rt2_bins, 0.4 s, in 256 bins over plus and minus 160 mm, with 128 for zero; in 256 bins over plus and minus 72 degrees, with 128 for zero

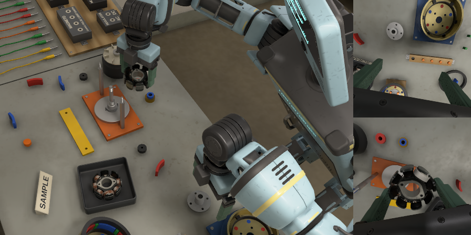R 496 -318 190, 0 -1 -100, -55 84 0, 82. L 487 112 217, 1 -1 -100, 0 100 -1, 110. Base. Camera 810 479 1029, -32 -56 -76, -91 40 9

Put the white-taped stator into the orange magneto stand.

0 167 104 154 128 128 40 99 128 128 128 128 128 128 0 128 128 128
